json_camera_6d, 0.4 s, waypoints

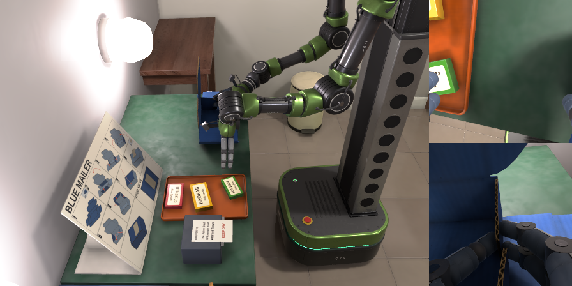R 6 -172 1642, -88 39 26, -4 -62 78, 0, tips 0 -8 144, 12 6 147, -12 6 145. L 39 35 1343, -3 84 55, -4 -55 84, 123, tips 0 72 145, 12 -69 147, -12 -68 147. Base. Camera 953, -5 -77 -64
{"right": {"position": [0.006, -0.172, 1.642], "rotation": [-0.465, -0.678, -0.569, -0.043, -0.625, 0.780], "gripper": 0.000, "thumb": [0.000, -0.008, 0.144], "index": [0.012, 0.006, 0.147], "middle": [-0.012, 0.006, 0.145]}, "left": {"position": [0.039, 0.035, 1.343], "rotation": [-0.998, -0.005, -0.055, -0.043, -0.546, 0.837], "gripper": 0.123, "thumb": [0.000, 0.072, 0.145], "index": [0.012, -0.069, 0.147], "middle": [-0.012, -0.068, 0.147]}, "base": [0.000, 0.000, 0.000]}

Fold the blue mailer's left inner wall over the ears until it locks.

{"right": {"position": [0.006, -0.170, 1.645], "rotation": [-0.435, -0.680, -0.591, -0.044, -0.639, 0.768], "gripper": 0.000, "thumb": [0.000, 0.013, 0.133], "index": [0.012, -0.012, 0.137], "middle": [-0.012, -0.010, 0.138]}, "left": {"position": [0.016, -0.027, 1.389], "rotation": [-0.975, -0.155, -0.159, 0.021, -0.777, 0.629], "gripper": 0.084, "thumb": [0.000, 0.049, 0.146], "index": [0.012, -0.049, 0.147], "middle": [-0.012, -0.050, 0.147]}, "base": [0.000, 0.000, 0.001]}
